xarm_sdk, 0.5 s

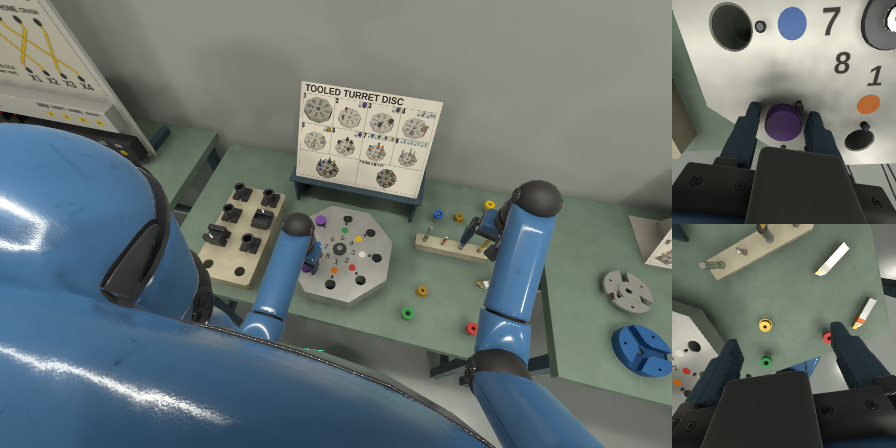R 574 -129 1076, 10 2 -99, 0 -100 -2, 94. L 376 291 897, 0 0 -100, 1 -100 0, 48. Base. Head 28 58. Camera 91 33 1741, 46 25 -85, 48 -88 0
right.set_servo_cartesian([573.7, -129.4, 1075.9, -178.9, -5.9, 0.0])
right.set_gripper_position(850)
left.set_servo_cartesian([375.8, 290.5, 897.1, 179.9, 0.0, 0.6])
left.set_gripper_position(435)
base.move(0.0, 0.0, 0.0)
head.move(28.5, 58.2)

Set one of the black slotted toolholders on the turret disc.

right.set_servo_cartesian([573.8, -129.3, 1075.9, -178.9, -5.9, 0.0])
left.set_servo_cartesian([377.3, 294.7, 920.8, 180.0, 0.0, -0.7])
base.move(-0.2, -0.1, 0.0)
